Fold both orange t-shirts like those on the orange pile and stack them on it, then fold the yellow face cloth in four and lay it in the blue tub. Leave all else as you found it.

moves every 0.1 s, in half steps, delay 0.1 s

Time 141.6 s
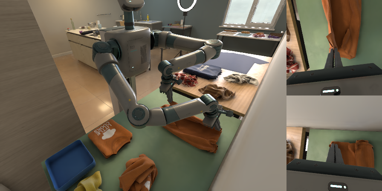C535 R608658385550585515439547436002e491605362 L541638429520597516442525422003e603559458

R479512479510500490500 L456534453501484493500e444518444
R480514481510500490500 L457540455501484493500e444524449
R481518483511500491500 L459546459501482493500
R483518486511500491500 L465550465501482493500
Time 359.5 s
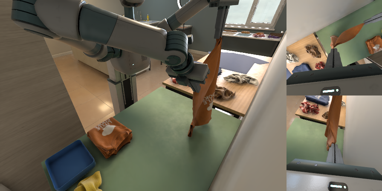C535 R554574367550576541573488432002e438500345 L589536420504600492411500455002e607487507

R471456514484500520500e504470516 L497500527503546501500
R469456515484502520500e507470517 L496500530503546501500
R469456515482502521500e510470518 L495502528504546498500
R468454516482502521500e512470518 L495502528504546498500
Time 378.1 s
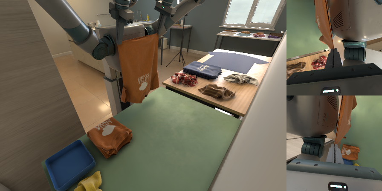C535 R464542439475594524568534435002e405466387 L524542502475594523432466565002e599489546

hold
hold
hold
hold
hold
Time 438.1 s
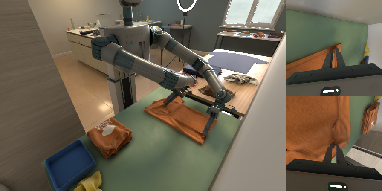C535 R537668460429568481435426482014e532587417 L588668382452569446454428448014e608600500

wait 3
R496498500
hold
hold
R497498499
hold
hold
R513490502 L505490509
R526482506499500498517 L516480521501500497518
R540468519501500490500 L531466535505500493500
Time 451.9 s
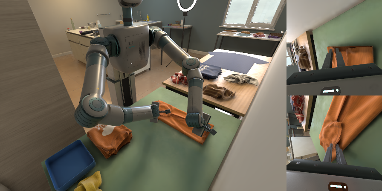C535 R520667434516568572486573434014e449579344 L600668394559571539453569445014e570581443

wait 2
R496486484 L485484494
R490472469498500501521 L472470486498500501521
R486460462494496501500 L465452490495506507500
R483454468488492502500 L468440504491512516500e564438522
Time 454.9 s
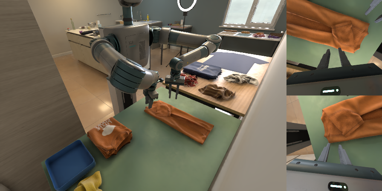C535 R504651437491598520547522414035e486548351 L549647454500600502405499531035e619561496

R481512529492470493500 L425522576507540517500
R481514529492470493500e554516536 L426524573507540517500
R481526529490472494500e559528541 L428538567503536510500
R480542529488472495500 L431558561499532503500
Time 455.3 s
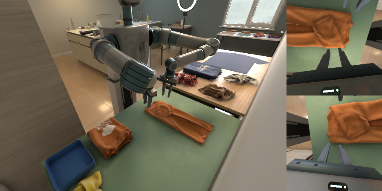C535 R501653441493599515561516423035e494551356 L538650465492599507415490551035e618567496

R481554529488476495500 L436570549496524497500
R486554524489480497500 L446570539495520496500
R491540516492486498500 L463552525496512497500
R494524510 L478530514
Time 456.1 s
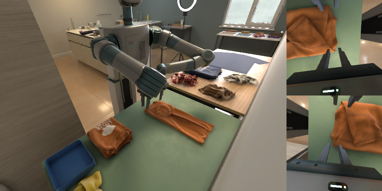C535 R498664446493600506574509434035e506562366 L525664476493600507425491566035e611584490

hold
R497498499
hold
hold
R497498499
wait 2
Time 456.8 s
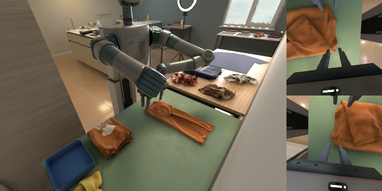C535 R497664446494600506574508434035e505562366 L525664476493600507425491566035e611584490

hold
R498512501 L497510504
R498526501e484534491 L497522504497500499500
R498538501502500499500e469556485 L497534504
R498540501e467558486 L498536501
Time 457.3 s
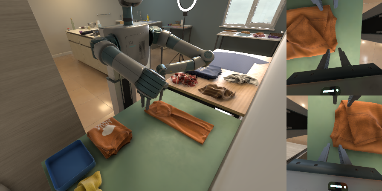C535 R498666446494600506574508434035e505564365 L525666476493600506425491566035e610585490

R498528501e476540490 L500526500499502498500
R498516501e486522496 L498514501
hold
hold
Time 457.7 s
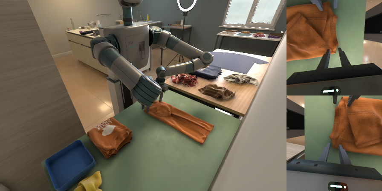C535 R497671446494600506574509434035e501571364 L525670476494600506426492567035e610589492

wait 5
L497500499
hold
hold
hold
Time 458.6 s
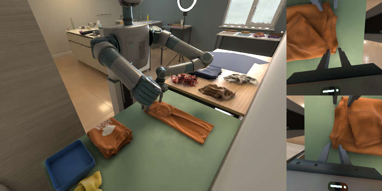C535 R497671446494600506574509434035e500572364 L525671476494600506426492567035e610589491

L498498501
hold
R498500501
R498502501 L498502501
R498504501 L498504501
R498504501 L498506501
R498506501 L498506501
hold
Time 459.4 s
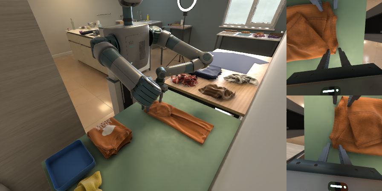C535 R497671446494600506574509434035e500572364 L525671476494600506426492567035e609589491

R498506501500500500495 L500504500500500500495
R500504500
R501504497500500500494 L502502499500500500494
L503502496
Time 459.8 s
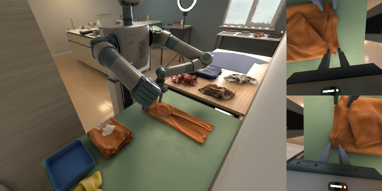C535 R498672446494600506574508434030e500573364 L525672476494600505426492567030e609589492

R503502496501500502495 L503502496500500500495
R503504496 L504502495
R504504495501500502494 L503502496500500500495
R504504495 L504502495
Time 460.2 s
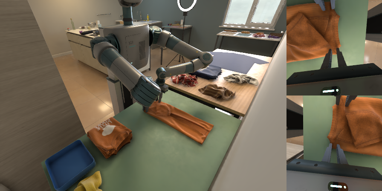C535 R498672446494600506574509434019e500572364 L526672475494600505426492567019e610589492

R503502496500500500493 L503502496500500500493
R504504495500500500493 L504502495500500500493
L504502498500500500495
hold
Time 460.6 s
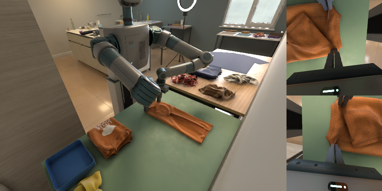C535 R499672445494600506575509434004e500571363 L526672474494600505426492567004e610589492

hold
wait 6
L500502500
R499504498e498500501 L500504500e500496504
Re496498502 Le499494507
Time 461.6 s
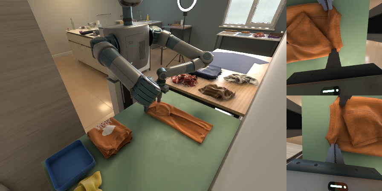C535 R499672445494600507575509434004e500571363 L527672474494600505426492567000e610588492

Re495494503 Le497488511
Re493494504 Le496484514
Re492492507 Le496482514
Re492492507 Le495480512
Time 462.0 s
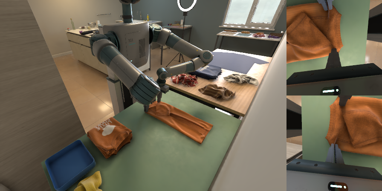C535 R499672444494600507574509434004e499570363 L527672474494600505426492567000e610587493

Re494492506 L500502500e495482512
R498502501 Le496486509
R498502501
hold
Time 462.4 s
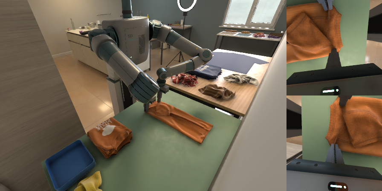C535 R499672445494600507575509434004e498568364 L527672474494600505426492567000e609584495

hold
hold
L498494501499500498510
L499490503499498498536
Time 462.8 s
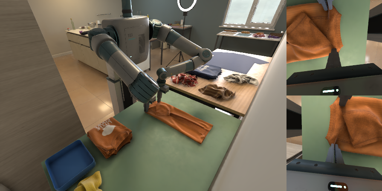C535 R499672445494600507575509434004e498568364 L527672474494600505426492567001e608584495

L497488504495498496500
L497486506493498492500
L492486511489498488500
L492488514485500485500
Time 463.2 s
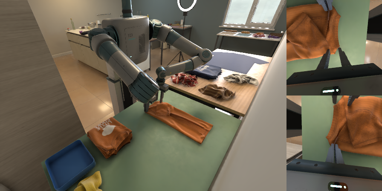C535 R499672445494600507575509434004e498568364 L526670475497600503425496566036e608584495

L491496512488500486500
L494502506
L496504502
hold
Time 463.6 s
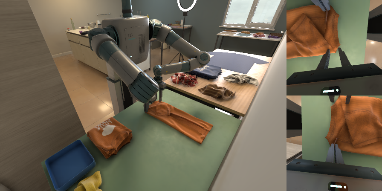C535 R499672445494600507575509434004e498568364 L525670476503600497425505566036e605588493

hold
hold
L498500501
L498508501
L497514504
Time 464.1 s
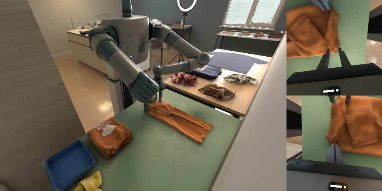C535 R499672445494600507575509434004e498568364 L525670476504600497425505566036e605589493

L497516504
L497512504
L498508501
L498508501
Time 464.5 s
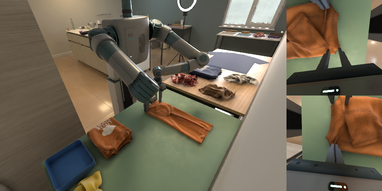C535 R499672445494600507575509434004e498568364 L525672476504600497425505566036e604590494

hold
L498506501500500500495
L500504500
L501504497500500500490
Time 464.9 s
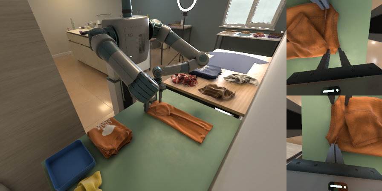C535 R499672445494600506575509434004e498568364 L525673476504600496425506566031e604591494

hold
L501504497501500502494
L503504496
L504504498501500502493
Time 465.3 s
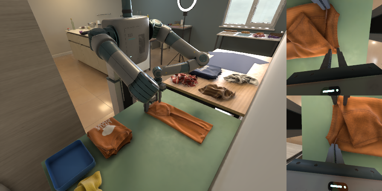C535 R499672445494600507575509434004e498568364 L526672476504600496425506566021e604590494

L505504497
L504504498500500500492
L504504495500500500492
L503504496500500500495
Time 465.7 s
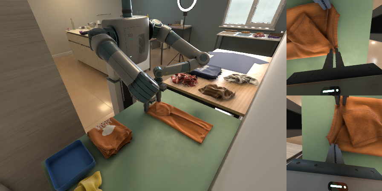C535 R499672445494600507575509434004e498568364 L526672475504600496425505566009e605589494

L503504496500500500495
hold
L502506499
hold
hold
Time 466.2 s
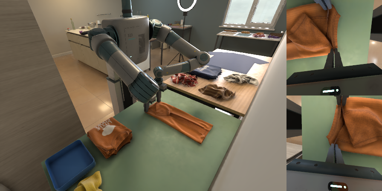C535 R499672445494600506575509434004e498568364 L527672475503600496425505566004e605589494

R499498498497500499500e495506498 L503500501506500503500
R501490497496500497500e488510495 L504492498512500509500
R506476494497500499500e478506485 L508478493518500515490
R510462490501500502495 L510464490520498519500
R516450487507500508500 L516448484518498520500
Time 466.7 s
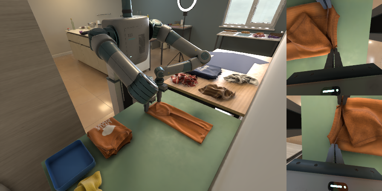C535 R499671444494600505575508434003e497569364 L527671475500600501425499566003e607586494

R520442482511500512500 L520440482517500518500
R525440479512500514500 L524438478513500516500
R527438478513500511500 L525438475511500512500
R529442475510500510500 L527442474510500510500
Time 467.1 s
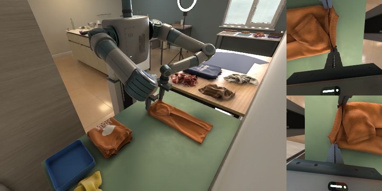C535 R503663441489599510574514434002e495561360 L530663472490599510426485565003e613574495

R531444474508500507500 L530442472508500510500
R532446471507500508500 L532446471507500508500
R535448472507500508500 L535448469507500508500
R537452468507500508500 L537452468506500506500
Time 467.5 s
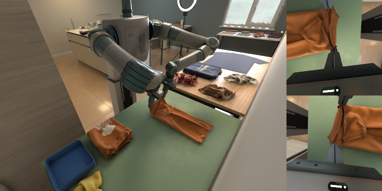C535 R507654437484598515573521435002e493550356 L535654467484598515427478564003e616564497

R539456467507500508500e486450487 L538456465508500507500
R540460464507500505500e485458490 L540462464506500506500
R540464464506500506500 L540466464506500506500e509458504
R540468464506500506500 L541468463506500506500e507468505
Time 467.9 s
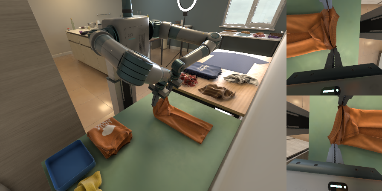C535 R514646432480596518572527436002e491541354 L541647462480596519428473564003e619556498

R543470462506500506500 L543470462506500506500e504466500
R544472460506500506500 L545472461507500505500e504474500
R546476459506500506500 L546476459506500506500
R548478458506500506500 L547476456506500506500
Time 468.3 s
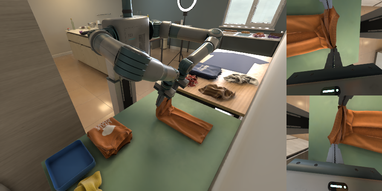C535 R521642426477595521571531437002e489537353 L549642456477595522429468563003e620551498

R548480458506500506500 L548480458506500506500
R542484461505500504500 L541484463505500504500
R534488467504500503500 L534488470504500503500
R521494479 L522492481
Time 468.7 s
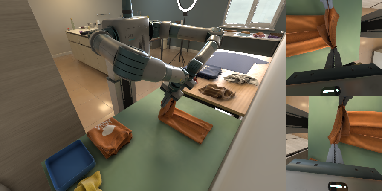C535 R528639419474593525570536438002e488537353 L556639449474593525430464562003e620549498

R509496491501500502500 L510496490
L503498496500500500500
hold
hold
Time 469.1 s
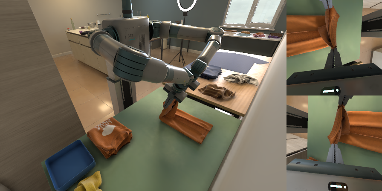C535 R531638416473593526570537439002e488538353 L559638446473593526430463561003e619549497

hold
hold
R508500493 L506500494
R517500486e506500503 L516500487
R529500475e509504504 L528500476
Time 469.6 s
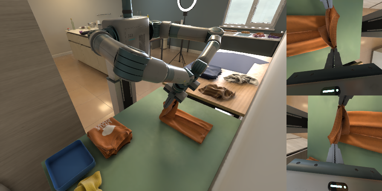C535 R532638415473593525570537439002e489538353 L560638446473593526430463561003e619549497

R538500465e513504507 L538500465
R544504460e516508507 L542502461500500500500
R546504459 L546504459
R546506459 L544504460
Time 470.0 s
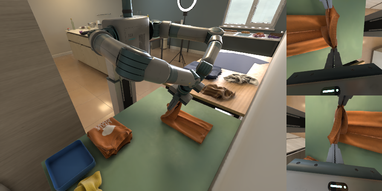C535 R538638410472593526570538439002e490538354 L566639440473593526430462561003e619549496

R544506460 L545504461
R544508460499502498500 L542506461
R542508461 L543508462e489506476
R543510462 L543508462500500500500e488504475
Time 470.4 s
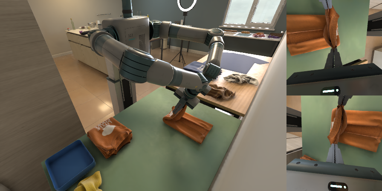C535 R545640403473593526569538439002e493540355 L573640434473593526430462561003e618550493

R541510463 L543508462
R541512463 L541510462
R541512463 L541512463
R541516463499500498500e528522521 L540516464496500497500
